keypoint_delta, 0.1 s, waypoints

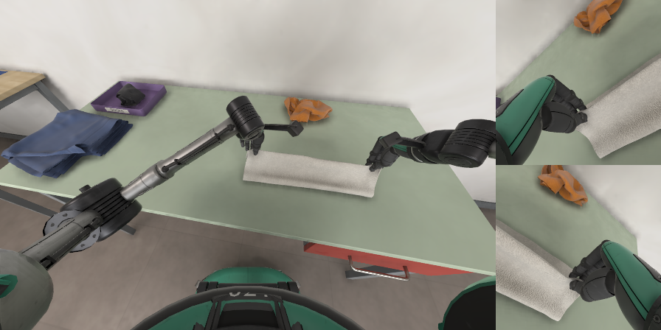R 373 396 301, -1 100 -1, 17 1 99, 0, tips 14 36 124, 22 50 125, 2 50 126, -12 47 122, -28 49 109. L 26 396 362, -1 100 -1, -17 -2 -99, 0, tips 16 -40 125, 21 -54 126, 3 -50 126, -13 -47 122, -28 -49 109. Base. Head 0 46. Camera 1288, 0 80 60, 100 0 0

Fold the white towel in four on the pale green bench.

R498483488500501498500501498t508545474i496474486m504487493r500500500l500500500 L497483488500501496501501505t506456473i498527486m502514492r500500500l500500500 B500500500 E501500
